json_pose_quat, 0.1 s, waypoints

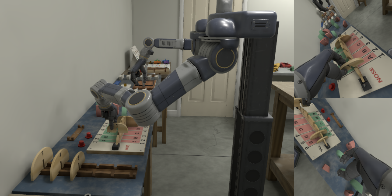R 414 -458 202, -24 -8 -97, 91 33 -26, 27, tips 15 26 125, 23 68 126, 7 68 126, -10 40 66, -21 39 60. L 504 -37 82, 0 0 -100, 0 100 0, 4, tips 15 -36 124, 24 -55 125, 6 -56 125, -10 -42 56, -22 -41 52. Base. Camera 238 1115 553, 8 -96 -27, -100 -9 -1
{"right": {"position": [0.414, -0.458, 0.202], "rotation": [0.076, -0.570, -0.812, 0.105], "gripper": 0.027, "thumb": [0.015, 0.026, 0.125], "index": [0.023, 0.068, 0.126], "middle": [0.007, 0.068, 0.126], "ring": [-0.010, 0.040, 0.066], "little": [-0.021, 0.039, 0.060]}, "left": {"position": [0.504, -0.037, 0.082], "rotation": [0.001, 0.001, -1.000, 0.002], "gripper": 0.004, "thumb": [0.015, -0.036, 0.124], "index": [0.024, -0.055, 0.125], "middle": [0.006, -0.056, 0.125], "ring": [-0.010, -0.042, 0.056], "little": [-0.022, -0.041, 0.052]}, "base": [0.000, 0.000, 0.000]}

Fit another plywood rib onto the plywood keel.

{"right": {"position": [0.413, -0.457, 0.202], "rotation": [0.077, -0.568, -0.813, 0.106], "thumb": [0.014, 0.026, 0.125]}, "left": {"position": [0.502, -0.037, 0.076], "rotation": [0.004, 0.009, -1.000, -0.002], "gripper": 0.000, "thumb": [0.016, -0.047, 0.121], "index": [0.023, -0.049, 0.124], "middle": [0.005, -0.050, 0.122], "little": [-0.021, -0.041, 0.052]}}
